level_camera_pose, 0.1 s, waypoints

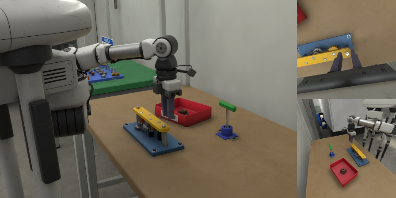R 45 392 1082, 0 100 0, 41 0 -91, 27. Base. Camera 1340, -2 30 95, 100 5 0
R511598521500600500541500409027 B500500500

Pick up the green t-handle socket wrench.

R516596523500600500555500416030
